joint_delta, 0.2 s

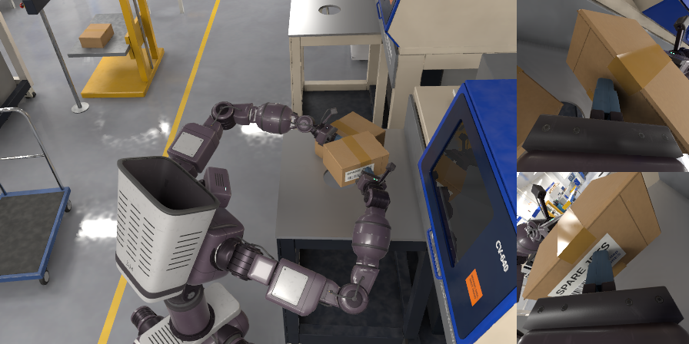R joints 64 73 -3 103 106 -46 8, 754 -285 207, 61 77 -19, 63 -62 -47, 0. L joints 132 48 -89 80 -34 17 -20, 812 -112 211, 34 -90 -28, -85 -42 31, 0. Torso joints 121. Camera -342 -1117 1500, 43 59 -68, 76 -64 -8

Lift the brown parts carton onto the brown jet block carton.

R604444417440465483491500 L489514508474499518492501
